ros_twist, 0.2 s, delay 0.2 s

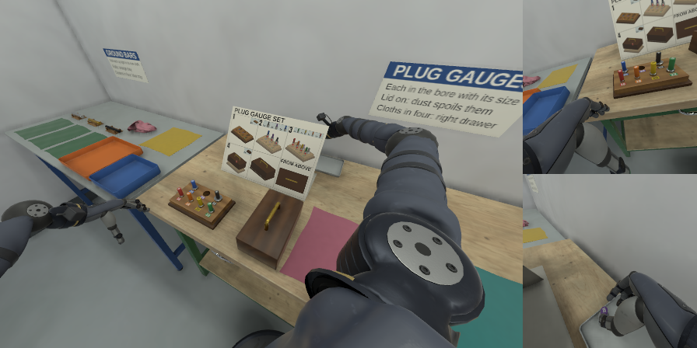R 530 -705 981, 32 41 -85, 80 -61 0, 14, tips 15 26 125, 15 68 126, 6 43 74, -10 40 66, -22 39 60. L 637 48 944, -24 -23 -94, -62 78 -3, 96, tips 15 12 123, 21 -106 124, 4 -106 125, -13 -107 122, -28 -104 102. Base. Head -41 41. Camera 113 -56 1451, 56 -50 -66, -66 -75 0

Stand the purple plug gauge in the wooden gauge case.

right_twist: {linear: {x: 0.003, y: 0.009, z: -0.043}, angular: {x: 0.00, y: 0.00, z: 0.00}}
right_gripper: {position: 0.014}
right_thumb: {thumb_x: 0.000, thumb_y: 0.000, thumb_z: 0.000}
right_index: {index_x: 0.000, index_y: 0.000, index_z: 0.000}
right_middle: {middle_x: 0.000, middle_y: 0.000, middle_z: 0.000}
right_ring: {ring_x: 0.000, ring_y: 0.000, ring_z: 0.000}
right_little: {little_x: 0.000, little_y: 0.000, little_z: 0.000}
left_twist: {linear: {x: 0.000, y: 0.000, z: 0.000}, angular: {x: 0.00, y: 0.00, z: 0.00}}
left_gripper: {position: 0.096}
left_thumb: {thumb_x: 0.000, thumb_y: 0.000, thumb_z: 0.000}
left_index: {index_x: 0.000, index_y: 0.000, index_z: 0.000}
left_middle: {middle_x: 0.000, middle_y: 0.000, middle_z: 0.000}
left_ring: {ring_x: 0.000, ring_y: 0.000, ring_z: 0.000}
left_little: {little_x: 0.000, little_y: 0.000, little_z: 0.000}
cmd_vel: {linear: {x: 0.000, y: 0.000}, angular: {z: 0.00}}
head: {pan: 0.00, tilt: 0.00}
